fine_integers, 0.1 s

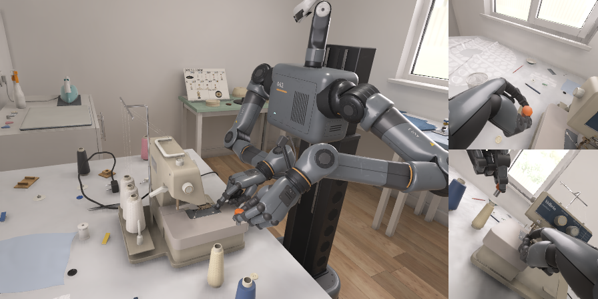R 440 151 818, 42 -2 -91, 90 -6 42, 0, tips 36 78 93, 29 109 121, 6 40 65, -13 38 60. L 512 304 913, 42 -60 -69, -72 -68 15, 6, tips 17 -31 123, 25 -62 124, 6 -45 64, -14 -43 56. Base. Camera 849 766 1312, -47 -79 -38, -87 49 6
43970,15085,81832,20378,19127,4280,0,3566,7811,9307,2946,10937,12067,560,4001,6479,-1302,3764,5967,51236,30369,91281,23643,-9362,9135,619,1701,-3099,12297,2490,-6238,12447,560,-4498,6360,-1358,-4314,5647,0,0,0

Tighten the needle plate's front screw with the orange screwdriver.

44348,14762,81317,20386,19113,4138,0,3559,7217,10003,2941,10794,12118,560,4003,6468,-1281,3768,5956,51308,30368,91237,23649,-9359,9122,0,1981,-4358,11918,2392,-4977,12003,560,-4505,6360,-1350,-4322,5649,0,0,0
